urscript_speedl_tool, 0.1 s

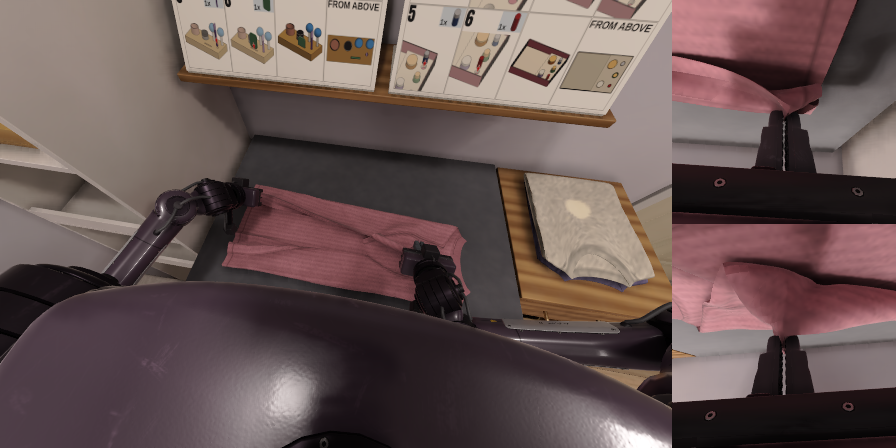R 221 584 243, 15 64 75, -98 0 20, 3. L -250 604 431, 13 77 63, -98 0 20, 2. Base. Head 11 62. Camera 660, 0 88 47, 100 0 0

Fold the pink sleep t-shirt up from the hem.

speedl(in_tool([0.062, 0.003, 0.025, 0.00, 0.00, 0.00]), a=5) # right
rq_move(255) # right
speedl(in_tool([0.032, -0.002, 0.012, 0.00, 0.00, 0.00]), a=5) # left
rq_move(253) # left
set_base([0.000, 0.000, 0.00])
set_head([0.00, 0.00])
